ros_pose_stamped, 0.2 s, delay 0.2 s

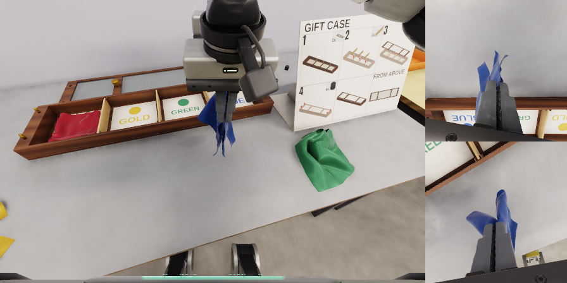R 445 -22 204, -11 0 -99, 0 -100 0, 2. L 339 -22 204, 10 0 -99, 0 100 0, 3. Base. Head 0 52. Camera 115 0 413, 61 0 -79, 0 -100 0
right_pose: {position: {x: 0.4449, y: -0.0218, z: 0.2044}, orientation: {x: -0.999, y: 0.000, z: 0.053, w: 0.002}}
right_gripper: {position: 0.0023}
left_pose: {position: {x: 0.3391, y: -0.0215, z: 0.2042}, orientation: {x: -0.001, y: 0.999, z: -0.001, w: 0.051}}
left_gripper: {position: 0.0026}
base: {forward: 0.0000, left: 0.0000, turn_left: 0.000}
head: {pan: 0.000, tilt: 0.909}

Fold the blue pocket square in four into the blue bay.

right_pose: {position: {x: 0.4457, y: -0.0215, z: 0.2046}, orientation: {x: -0.999, y: 0.000, z: 0.053, w: 0.002}}
right_gripper: {position: 0.0011}
left_pose: {position: {x: 0.3391, y: -0.0205, z: 0.2042}, orientation: {x: -0.001, y: 0.999, z: -0.002, w: 0.051}}
left_gripper: {position: 0.0016}
base: {forward: -0.0004, left: 0.0000, turn_left: 0.001}
